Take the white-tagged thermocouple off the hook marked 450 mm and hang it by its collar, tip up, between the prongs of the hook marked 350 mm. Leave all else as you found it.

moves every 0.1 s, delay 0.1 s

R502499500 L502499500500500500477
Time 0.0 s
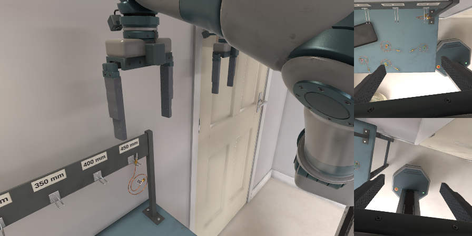C523 R545554456500600500559500581128e604503515 L483547353500600500559500581128e539504294

L501503505501501502500
L498511512503501504471
L495522521505502507500
L492531529507503509476
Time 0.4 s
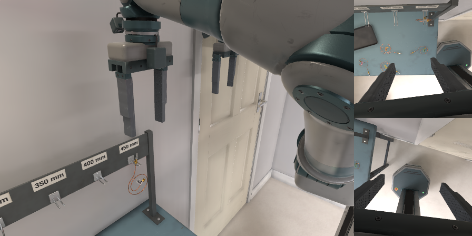C523 R545554456500600500559500581128e604503515 L482550356497600502559500581081e539505293

L490538536509504510500
L489542540510505511477
L488543540510505511500
L488542537510505511500
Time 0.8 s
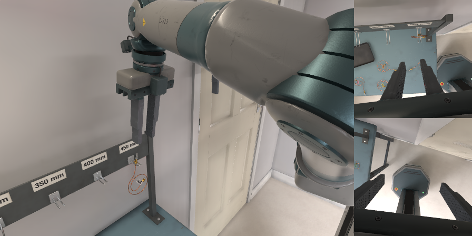C523 R545554456500600500559500581128e604503515 L478564368485598512563500577034e535511290

L488538531510504511500
L489533526510504511500
L489528520509504510500
L490524516507503508500
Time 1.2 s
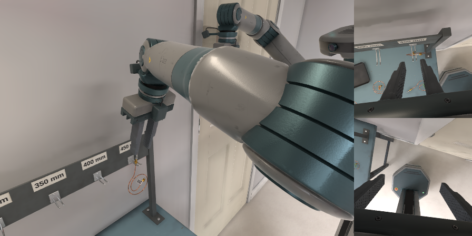C523 R545554456500600500559500581128e604503515 L473578379474594524567500574034e530519288

L491521512
L493519510
L495517508
L496514506
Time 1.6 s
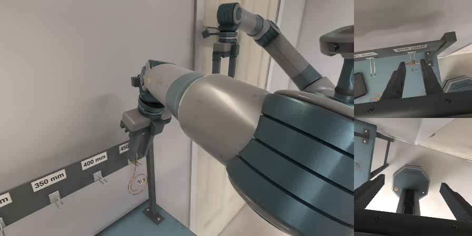C523 R545554456500600500559500581128e604503515 L470586383470591529569500573034e527524287

L498510504
L499504502
hold
hold
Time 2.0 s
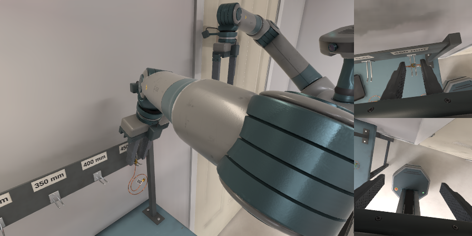C523 R545554456500600500559500581128e604503515 L468589385470591529569500573034e525525288

hold
hold
hold
L503498500
L503497500
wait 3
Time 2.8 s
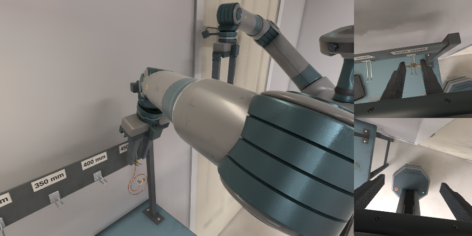C523 R545554456500600500559500581128e604503515 L469589385470591529569500573034e525525288

L501500501500500501485
L500501501501500501477
hold
hold
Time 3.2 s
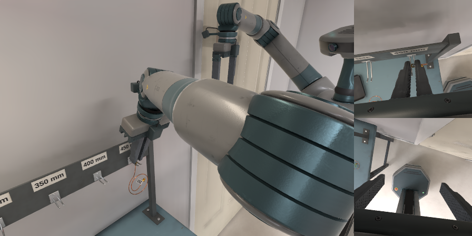C523 R545554456500600500559500581128e604503515 L468589385469591529569500573011e525525288

L501499501
L501499501500500500489
hold
hold
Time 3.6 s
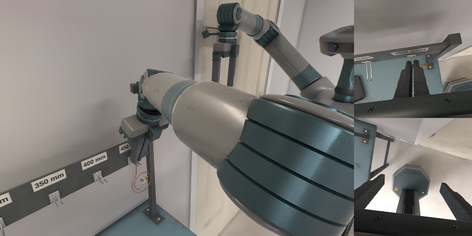C523 R545554456500600500559500581128e604503515 L468589385469590530569500573004e525525288

hold
L502497500
L502493500
L503488499
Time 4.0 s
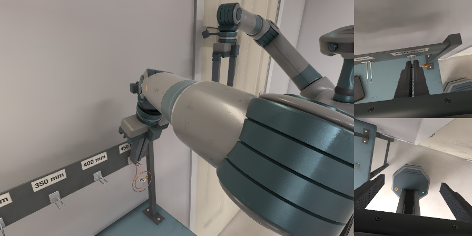C523 R545554456500600500559500581128e604503515 L468589385469590530569500573004e525525288

L508486495
L513487489
L520491481
L520495474
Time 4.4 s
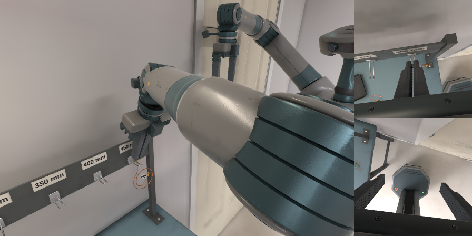C523 R545554456500600500559500581128e604503515 L470585383469590530569500573004e527525286

L507498466
L489499459
L470500454
L460500453
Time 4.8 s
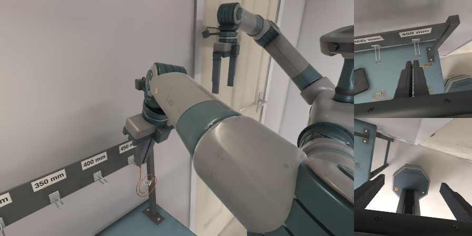C523 R546554455500600500559500581128e604503515 L473584372469590531569499572004e530538277

L455500452498500500500
L454499452
L454499453
L455499455
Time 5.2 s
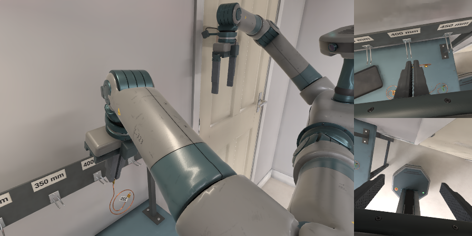C523 R545554456500600500559500581128e604503515 L457584356470590531570499572004e529550273

L459500462
L465500471
L474499480
L482498487
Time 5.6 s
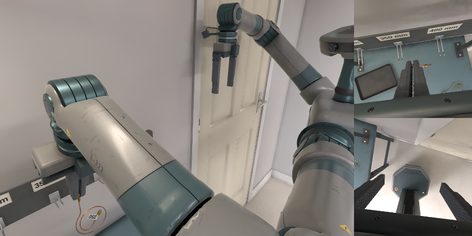C523 R545554455500600500559500581128e605503515 L442585342470591530569499572004e527552275

L491498494
hold
L500498499
hold
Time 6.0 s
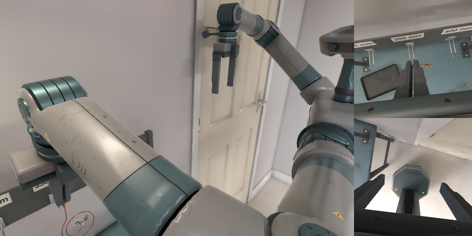C523 R545554456500600500559500581128e605503515 L437585339469591529569500572004e526549276

hold
hold
L499499503
L495500507500499500500
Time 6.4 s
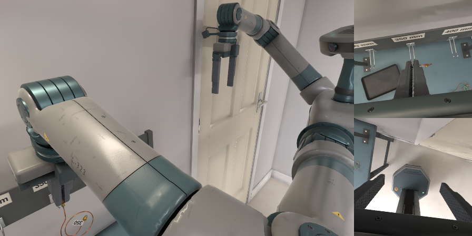C523 R545554456500600500559500581128e605503515 L437585339469591529569500572004e526549276

L491500511
L488500513
L489501513
L491504511
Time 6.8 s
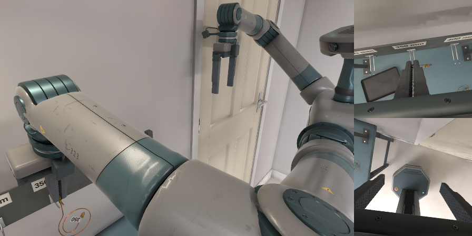C523 R545554456500600500559500581128e605503515 L433585343470591529568500573004e525544279

L495506507
L498507503
L500507501
L502507500
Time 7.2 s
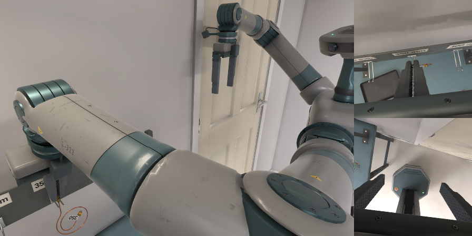C523 R545554456500600500559500581128e604503515 L430588345469591529568500573004e523541281

hold
hold
hold
L502498500500500500530
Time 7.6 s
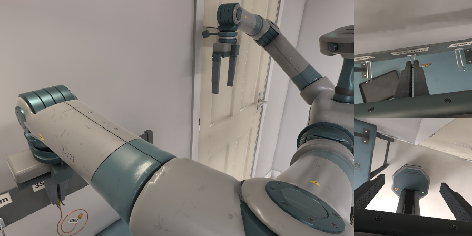C523 R545554456500600500559500581128e605503515 L430589345469591529568500573004e523543281

hold
hold
hold
hold
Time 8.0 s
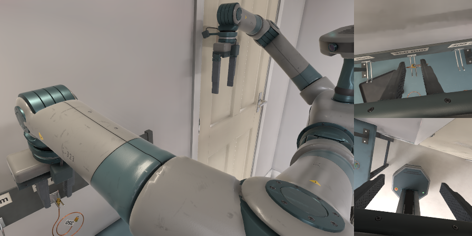C523 R545554456500600500559500581128e605503515 L430589345469591529568500573034e523543281

L504494498
L507489496
L511481492
L514474489
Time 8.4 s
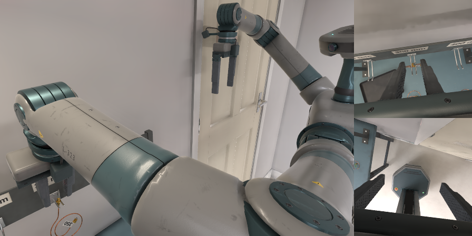C523 R545554456500600500559500581128e605503515 L431587344469591529568500573034e523543280

L517466486
L519461484500500500539
L519460484
L518464486500500499540
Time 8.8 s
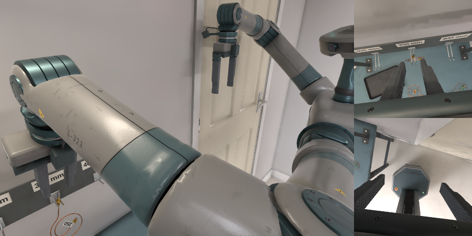C523 R545554456500600500559500581128e605503515 L437576339469590530568500573049e527542278

L514472489499500499540
L511480492499500500540
L507488495500500500524
hold
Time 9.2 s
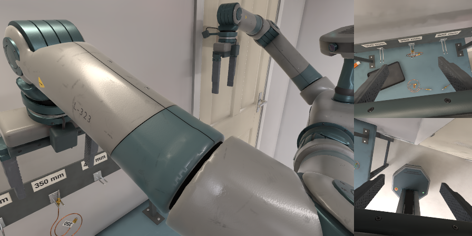C523 R545554456500600500559500581128e605503515 L441566335469591529568500573127e530539277

hold
hold
hold
hold
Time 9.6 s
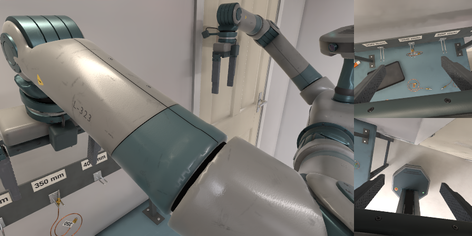C523 R545554456500600500559500581128e604503515 L441566335469591529568499573128e530539277

hold
hold
hold
hold
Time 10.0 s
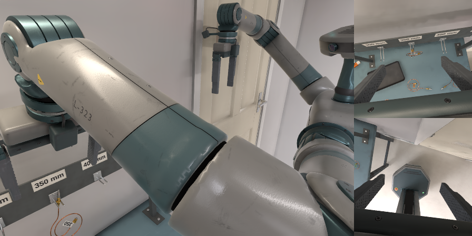C523 R545554456500600500559500581128e604503515 L441566335469591529568499573128e530539277

hold
hold
hold
hold
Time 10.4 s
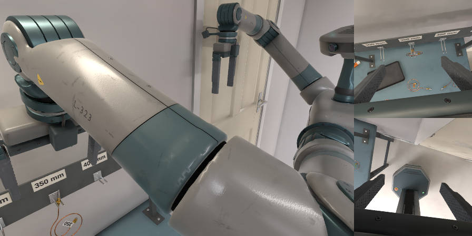C523 R545554456500600500559500581128e604503515 L441566335469591529568499573128e530539277

done
